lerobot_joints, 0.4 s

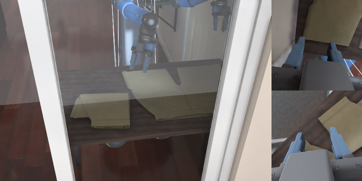R joints -12 40 58 -25 -79 54, 736 -169 291, 40 -34 -85, -65 -76 0, 55. L joints 36 1 121 11 -110 -37, 408 406 288, 27 -3 -96, -9 -100 0, 50. Torso joints 845. Base. Camera 1927 -484 1037, -79 20 -58, 24 97 0
{"right_j1.pos": -12.2, "right_j2.pos": 39.7, "right_j3.pos": 58.2, "right_j4.pos": -25.4, "right_j5.pos": -78.6, "right_j6.pos": 53.8, "right_grip.pos": 59, "left_j1.pos": 36.2, "left_j2.pos": 0.8, "left_j3.pos": 120.9, "left_j4.pos": 11.2, "left_j5.pos": -109.5, "left_j6.pos": -36.8, "left_grip.pos": 53, "t1.pos": 845.0, "forward.pos": 0.0, "left.pos": 0.0, "turn_left.pos": 0.0}

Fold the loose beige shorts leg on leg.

{"right_j1.pos": -12.3, "right_j2.pos": 39.8, "right_j3.pos": 58.1, "right_j4.pos": -25.4, "right_j5.pos": -78.6, "right_j6.pos": 53.9, "right_grip.pos": 59, "left_j1.pos": 33.6, "left_j2.pos": 1.4, "left_j3.pos": 120.1, "left_j4.pos": 11.0, "left_j5.pos": -109.2, "left_j6.pos": -36.2, "left_grip.pos": 53, "t1.pos": 845.0, "forward.pos": 1.9, "left.pos": -1.1, "turn_left.pos": 1.7}
